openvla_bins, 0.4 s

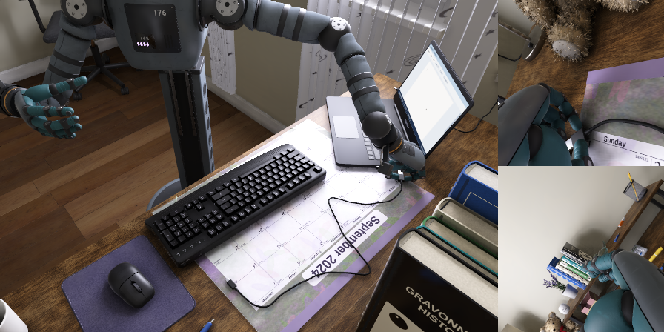R -325 -129 702, 97 -23 -3, 14 68 -72, 96, tips 15 -12 123, 21 106 124, 4 106 125, -13 107 122, -28 104 102. L 402 36 996, 5 56 83, -99 -8 11, 4, tips 16 -33 106, 18 -60 108, 6 -45 62, -10 -43 56, -22 -42 51. Camera 725, -1 -72 -70

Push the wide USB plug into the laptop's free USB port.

128 128 128 128 128 128 255 128 128 128 128 128 128 128 128 128 128 128 128 128 128 128 128 129 129 128 128 128 19 127 140 133 126 116 135 128 128 128 128 128 128 128 128 128
